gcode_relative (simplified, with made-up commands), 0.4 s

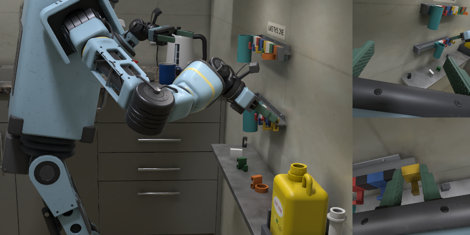R 520 -370 211, 79 -19 -58, -22 -98 1, 27. L 456 264 370, 59 -80 -7, -80 -59 -9, 110. Base. Camera -166 -1626 572, 30 92 -25, 95 -30 2

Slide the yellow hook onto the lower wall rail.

T1 G91 G1 X3.0 Y13.9 Z0.2 A0.0 B0.0 C0.0 S0.1
